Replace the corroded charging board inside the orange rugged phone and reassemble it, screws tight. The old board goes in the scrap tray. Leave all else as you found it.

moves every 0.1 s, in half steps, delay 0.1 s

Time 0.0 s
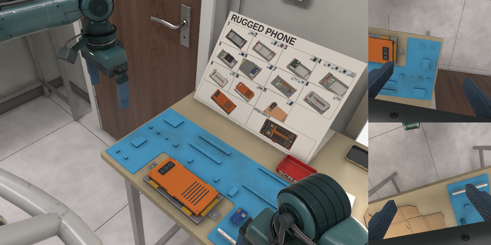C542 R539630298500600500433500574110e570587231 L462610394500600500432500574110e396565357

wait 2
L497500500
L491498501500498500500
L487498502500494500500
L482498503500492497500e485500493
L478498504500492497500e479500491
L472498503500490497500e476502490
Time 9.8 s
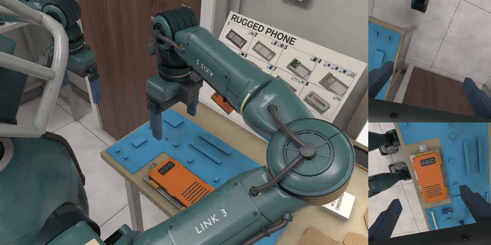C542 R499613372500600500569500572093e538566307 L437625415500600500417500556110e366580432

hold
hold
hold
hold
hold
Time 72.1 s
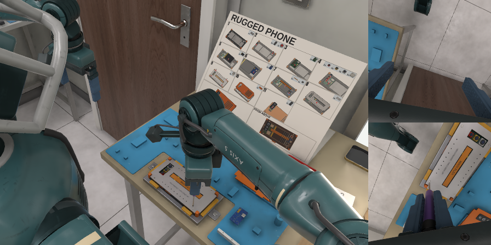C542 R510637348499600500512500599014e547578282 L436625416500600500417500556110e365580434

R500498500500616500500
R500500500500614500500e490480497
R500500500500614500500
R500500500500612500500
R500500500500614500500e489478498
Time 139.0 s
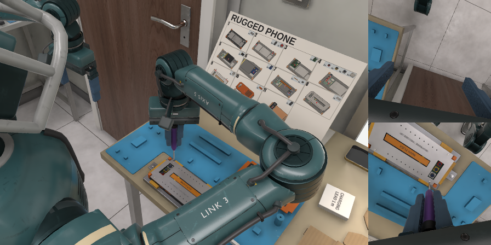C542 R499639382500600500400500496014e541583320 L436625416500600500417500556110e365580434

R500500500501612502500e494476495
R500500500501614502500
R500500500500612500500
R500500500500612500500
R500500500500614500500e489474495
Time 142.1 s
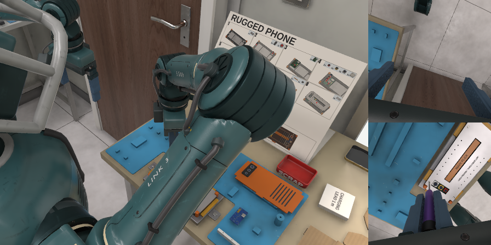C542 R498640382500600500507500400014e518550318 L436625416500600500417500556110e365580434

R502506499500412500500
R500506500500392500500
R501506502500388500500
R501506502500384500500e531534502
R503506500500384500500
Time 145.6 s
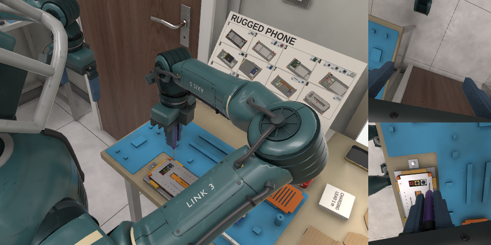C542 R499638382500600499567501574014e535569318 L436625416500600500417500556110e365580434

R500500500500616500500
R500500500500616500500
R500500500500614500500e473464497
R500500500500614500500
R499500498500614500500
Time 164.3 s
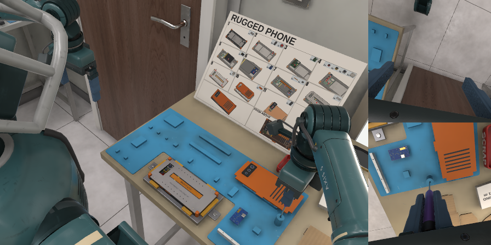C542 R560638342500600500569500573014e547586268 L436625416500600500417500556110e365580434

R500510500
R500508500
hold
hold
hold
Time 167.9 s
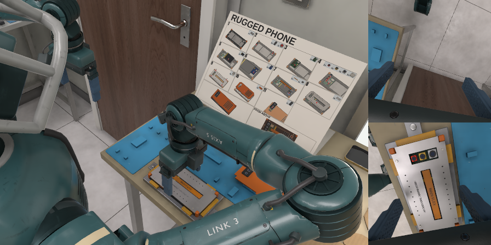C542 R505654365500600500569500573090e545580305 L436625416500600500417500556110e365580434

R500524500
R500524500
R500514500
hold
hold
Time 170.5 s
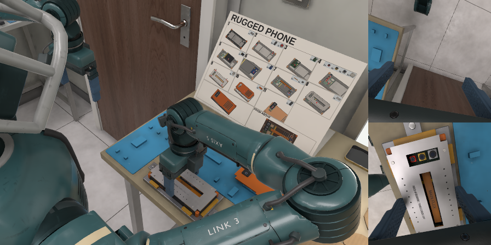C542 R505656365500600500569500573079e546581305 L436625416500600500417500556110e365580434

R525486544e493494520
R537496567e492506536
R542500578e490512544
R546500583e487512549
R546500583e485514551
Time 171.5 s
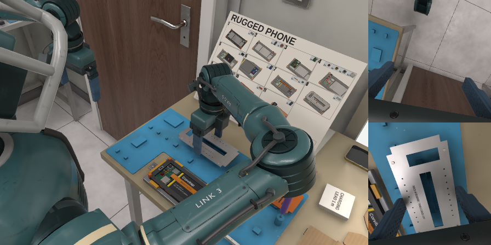C542 R523655396500600499569501573079e540585324 L436625416500600500417500556110e365580434

R507532512500502500500
R502524503
R500516500
hold
R500504500
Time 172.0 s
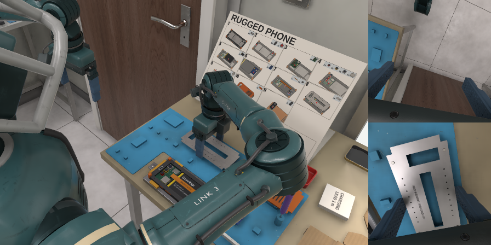C542 R524661399500600499569501572079e539589327 L436625416500600500417500556110e365580434

R500502500
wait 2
R500502500500500500511 L525516477506496495500
R500500500 L550532453513494491500
R502486499 L567542436518492487500
R499468496 L572546430518490484500e599452500
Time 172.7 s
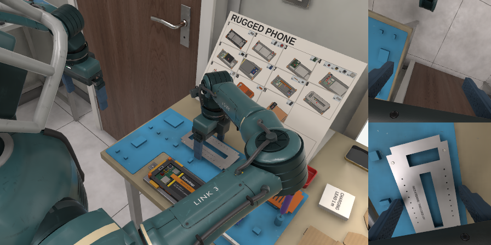C542 R524661399500600499569501572090e539589327 L443629410504600506415500553110e370577434

R489462478 L573548427517490483500e615448491
R479466458500500500460 L575548426517490483500
R472478441501498502460 L576548425517490483500
R468492432501498502460 L576548427515492484500
R461498420500500500460 L578550431511494485500
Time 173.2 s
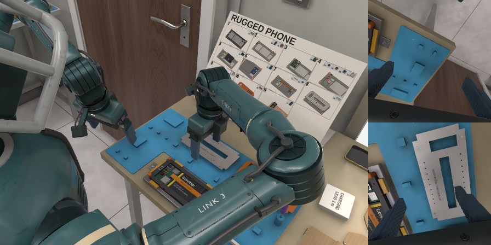C542 R520654391500600500569500572079e541584320 L460641393514596522411502545110e402565431

R456500409498500501460e516480441 L579550435506494488500e632502440
R457500410498500501460 L570546446504496492500e609510445
R461502420498500501467 L558538460e580518457
R470508438 L535524477
R480514460 L514508492
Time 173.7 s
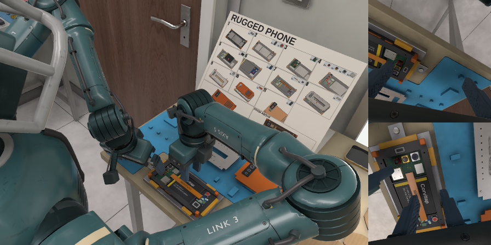C542 R510653369500600500569500573034e545580306 L479653378520593530409506541110e434565417

R490510480
hold
hold
hold
R500508500500498500500 L502512503500498500500
R499514498 L504522505497496500500
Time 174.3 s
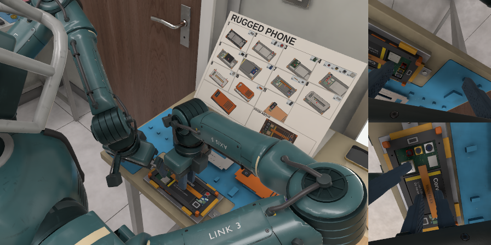C542 R507655364499600500569501573019e546580303 L480654377520593530409507541110e435566416

R499516498 L502526503
R500512500 L501522502
L500514500
R500502500
hold
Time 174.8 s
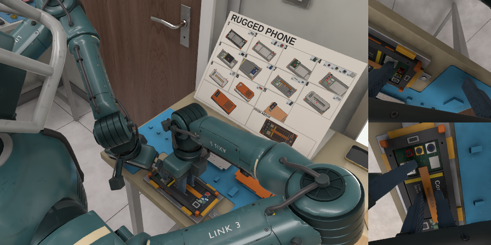C542 R506658363499600500568501573019e547582303 L481658378521593529409509539110e437569417

R500500500500500500492
hold
hold
R500500500500500500495
hold
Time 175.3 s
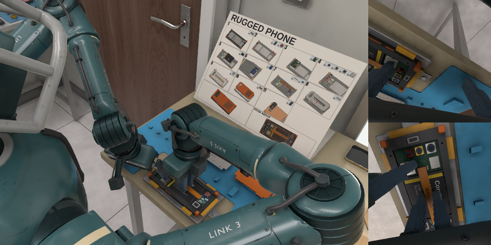C542 R506658363499600500568501573012e546582303 L481658378522593529409509539110e437569417

hold
hold
R503496500
R503494500
R500494500
R500494500
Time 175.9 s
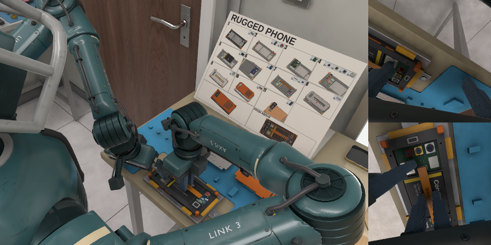C542 R507657364500600500568500573011e546582303 L481658378522593529409509539110e437569417

R500494500
R502494499 L498500501
R502494499 L498484501
R505492506 L485466511
R509490516 L463454524500500503500
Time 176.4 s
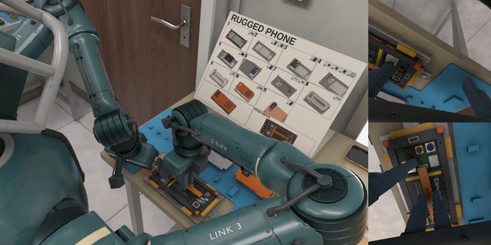C542 R507656363499600500568501573011e546581302 L481656378521594529409508540110e436569417

R518492529 L444452539498500504500
R531496542 L431450548495502506500e395478542
R537500550 L426452554491504509500e375490546
R537502550 L424458558488506511500e365508546
R533510545 L422462562486508515500
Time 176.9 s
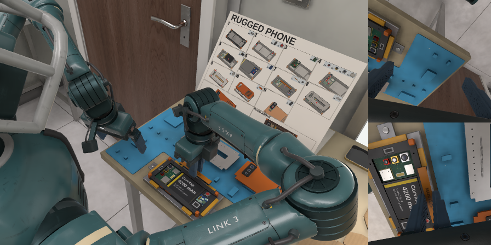C542 R513654372499600499568501573011e546582306 L466644388518595525409506541110e413563427

R526522536 L420464563483510517500
R517526523 L420466563480510517500
R507520510 L423468564482510516500
R504514502 L424468563482510516500
R502512499 L430470556483508515500
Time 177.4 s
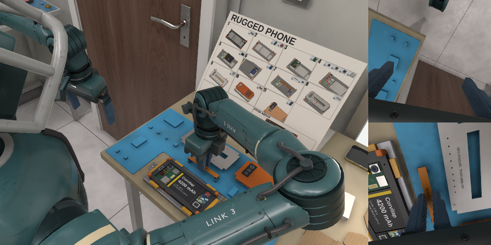C542 R519659379499600500568501573011e545585312 L444634406506600506413502550110e377574435

R500508500 L449480542488506511500
L475490520495504506500
hold
hold
hold
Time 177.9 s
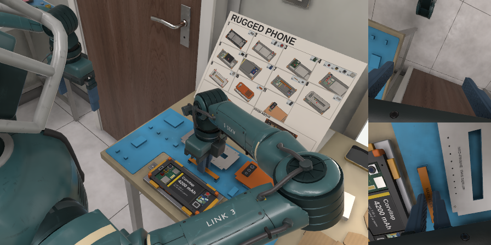C542 R519660379500600500568500573011e545586312 L435630412501600498415501553110e364582434

hold
hold
L501500502
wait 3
R500502500500500500510
R500502500500500500508
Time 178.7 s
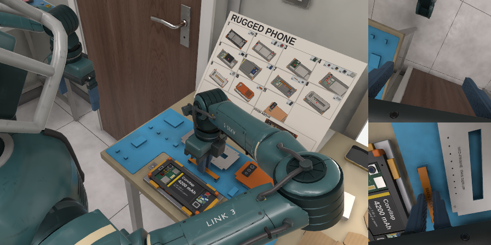C542 R519660379500600500568500573011e545586312 L435630413500600498415501553110e364582434

hold
hold
R500490500
R500476500
R500468490500496500500
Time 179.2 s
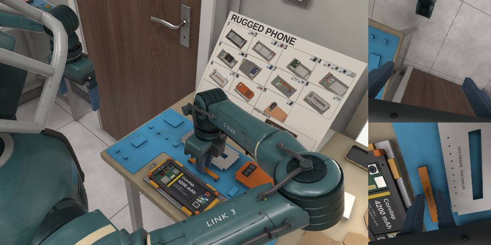C542 R519659379500600500568500573019e545586312 L435630413500600498415501553110e364582434

R500470476500486500500
R499480461500476500500e507486462
R498492450500472500500e508490457
R498498442500470500495
R497500438500470500500
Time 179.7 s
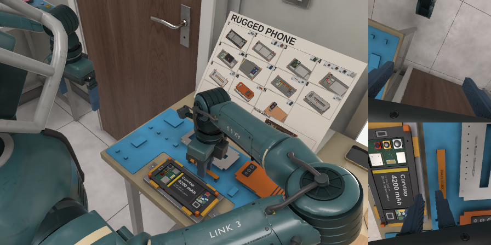C542 R518654372500600500557500582019e547582304 L435630413500600498415501553110e364582434

R498500437497468500500
R498500437497468500500
R497502445500472500500
R499508461500478500500
R501508477498464501500
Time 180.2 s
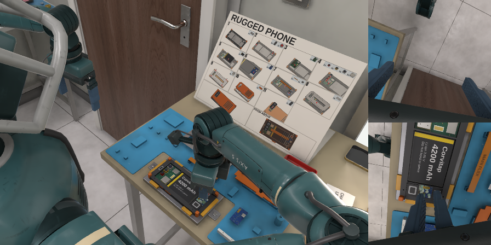C542 R517654355500600500530500595014e549584289 L435630412500600498415501553110e364582434

R500506490498434501500e501506494
R499502498500412500500e502504499
R500500500500404500500
R500500500500402500500
R500500500500402500500e502506499
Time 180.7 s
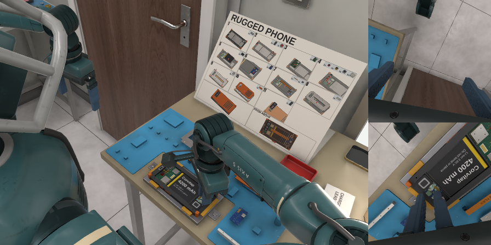C542 R517655353499600500464500593014e550586286 L435630413500600498415501553110e364582434

R498500501500422500500
R500500500499460498500
R500500500
R500500500500500500500
hold
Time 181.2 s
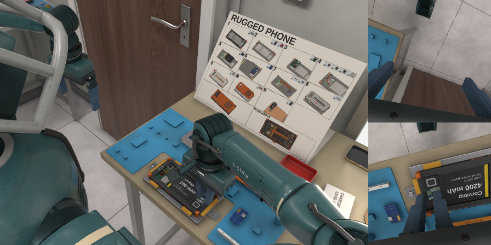C542 R517655353500600499427500568014e550588287 L435630413500600498415501553110e364582434

R500506500
R500516500500500500500
R500522500
R500516500
R500508500
hold
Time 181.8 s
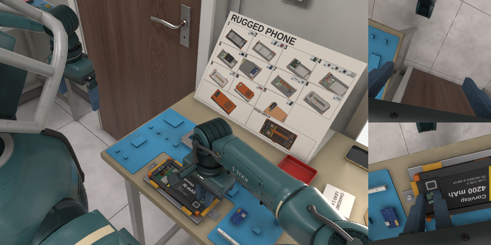C542 R517659353500600499427500568014e550589287 L435630413500600498415501553110e364582434

hold
R500502500500500500494
hold
R500502500500500500496
R500502500500500500497
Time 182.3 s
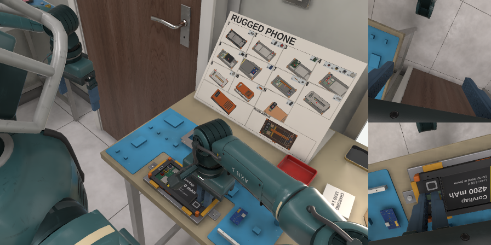C542 R517659353500600500427500568008e550589287 L435630412500600499415501553110e364582434

hold
R500502500500500500497
R500500500
hold
R500496500
R500494500
R500494500
R500494500
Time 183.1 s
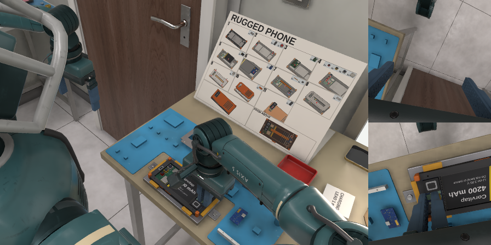C542 R517658353500600499427500568007e550589287 L435630413500600498415501553110e364582434

R500494500
hold
hold
hold
R500490500
R502480499
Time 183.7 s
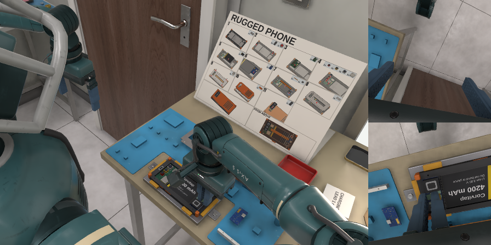C542 R517657353500600499427500568007e550589287 L435630413500600498415501553110e364582434

R508480494
R518488487
R534496475
R548500465
R560500454e494512430
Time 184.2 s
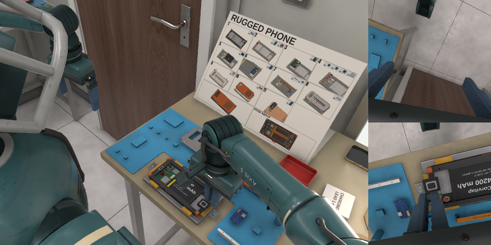C542 R523654349500600500427500568007e550589282 L435630413500600498415501553110e364582434

R567500449
R561502455
R552510462
R540522470
R531532478
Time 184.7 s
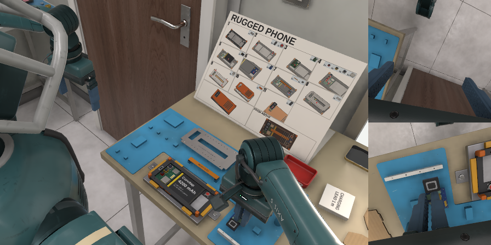C542 R538655338500600500427500568007e548594264 L435630413500600498415501553110e364582434

R516532488
R504528495
R500518500
R500512500
hold
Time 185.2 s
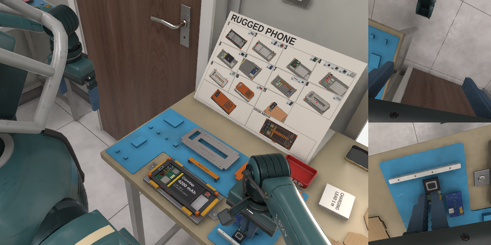C542 R541662335500600499427500568007e547597261 L435630413500600498415501553110e364582434

hold
R498502501500500500507
hold
hold
hold
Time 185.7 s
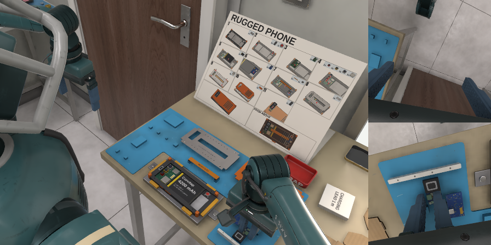C542 R541662335500600499427500568014e547597261 L435630413500600499415501553110e364582434

R500498500
R500484500
R500472503
R499474523
R499484543e510476545
R498492548
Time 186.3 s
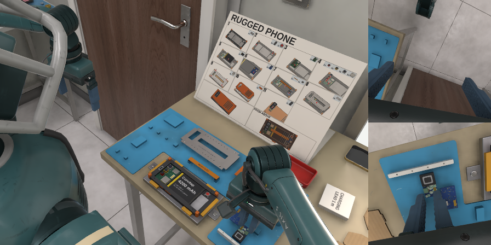C542 R541658338500600500427500568014e548596263 L435630412500600499415501553110e364582434

R499494543
R498498524
hold
hold
R500500500
R501502502
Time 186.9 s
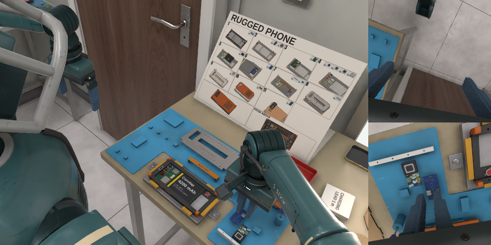C542 R540657345500600499427500569014e550592272 L435630413500600499415501553110e364582434

R500510500
R502518499
R502518499
R500514500
hold
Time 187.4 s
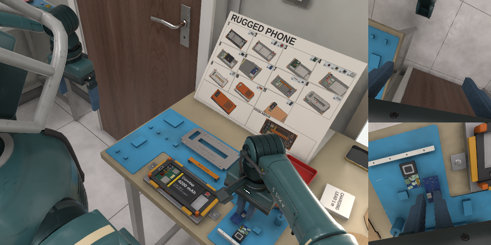C542 R541660345500600499427500568014e550593272 L435630413500600498415501553110e364582434

hold
hold
R500500500500500500494
hold
R500500500500500500497
R500500500500500500497
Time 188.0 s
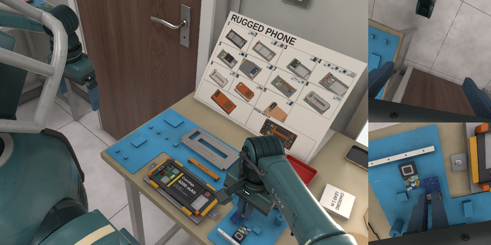C542 R540661345500600499427500568008e550594272 L435630413500600498415501553110e364582434

hold
hold
R500492500
R500480500
R491472504
R471470508498500497500
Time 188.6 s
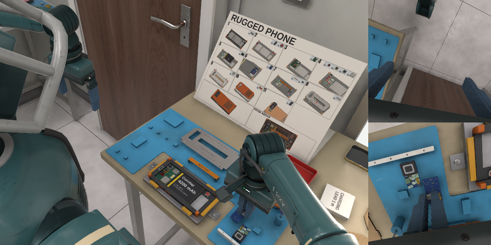C542 R540658345500600500427500568007e550593272 L435630413500600498415501553110e364582434

R453478514498500494500
R443488520498500494500
R437498522498500494500e501478549
R431500524498500494500e498474558
R435504520500500493500 Le500494497
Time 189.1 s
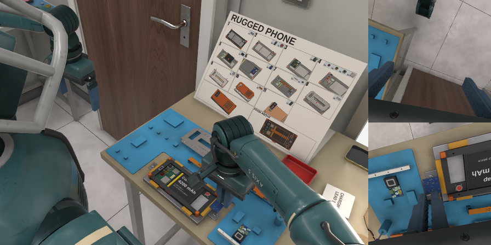C542 R529654349505600498427505568007e550589280 L435630413500600499415501553110e364582434

R452512515499500496500
R471516508500498497500
hold
R497502500500500500500
L500500500
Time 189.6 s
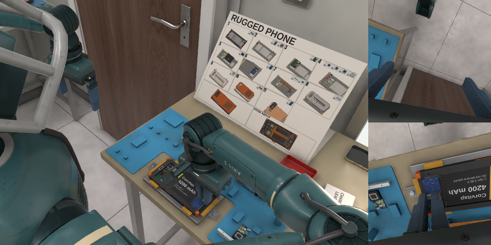C542 R518656353509600498427508568007e550586290 L435630413500600499415501553110e364581434

hold
R501502502
R501506502500502500500
R500510500
R500508500
R499506498
R496502501
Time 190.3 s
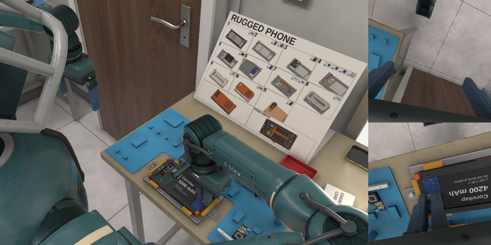C542 R518658353509600497428508569007e550587291 L435630413500600498415501553110e364581434

R496502501501500504500
R497504500504500512500
R500506500503500515500
R500506500503500510500
R500504500502500506500
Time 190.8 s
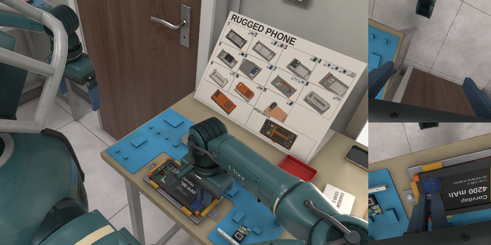C542 R517659353503600499427503569007e550589288 L435630413500600499415501553110e364581434

hold
hold
R500502500498500501507
hold
hold
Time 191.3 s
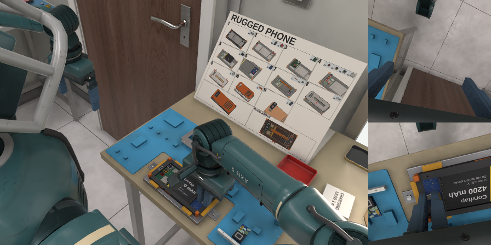C542 R517659353500600500427500569008e550589287 L435630413500600498415501553110e364581434

hold
R502500499
R502486499
R503472498
R512472489 L500500500
R522484476500500500515
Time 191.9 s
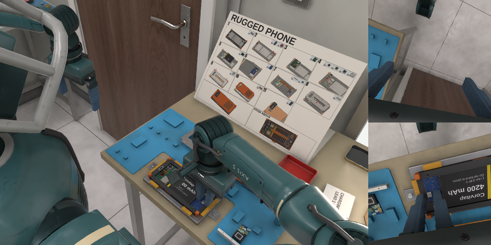C542 R517657353500600499427500569014e550588287 L435630413500600498415501553110e364581434

R541492458
R555498443
R562502435e488518409
R560506439
R548516450
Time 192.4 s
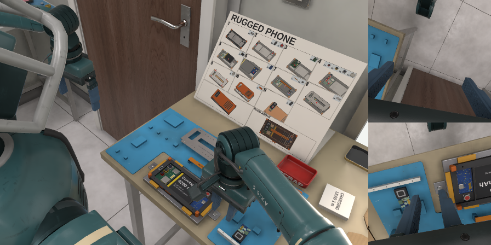C542 R528654341499600499427500569029e549592270 L435630413500600498415501553110e364581434

R536528464
R519522481
hold
hold
hold
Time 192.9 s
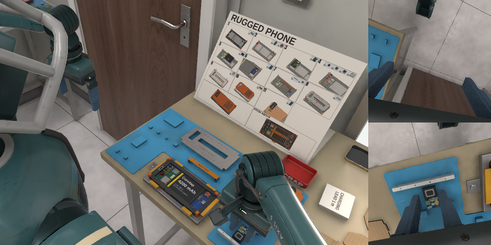C542 R536658333499600499427500569029e547596259 L435630413500600498415501553110e364581434

R500510500
R498520501
R498520501
R498512501
R500506500
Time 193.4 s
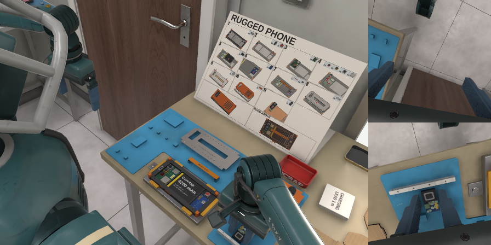C542 R536661333499600499427500568029e547597260 L435630413500600498415501553110e364581434

hold
hold
R500500500500500500497
hold
R500500500500500500497
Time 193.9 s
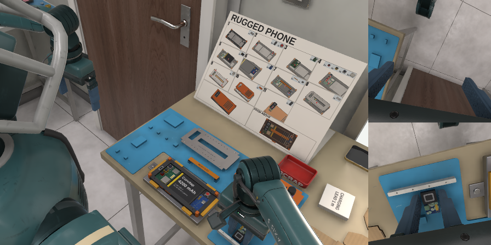C542 R536662333500600499427500568027e547597260 L435630413500600498415501553110e364581434

R500500500500500500497
R500500500500500500497
R500498500500500500497
hold
R500500500
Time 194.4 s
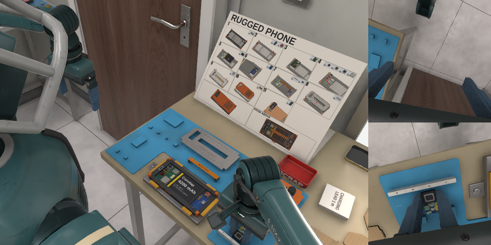C542 R536662333500600499427500568023e547597260 L435630413500600498415501553110e364581434

R500498500502500499497
R500488500
R497474502500500500500
R479466515
R461466531
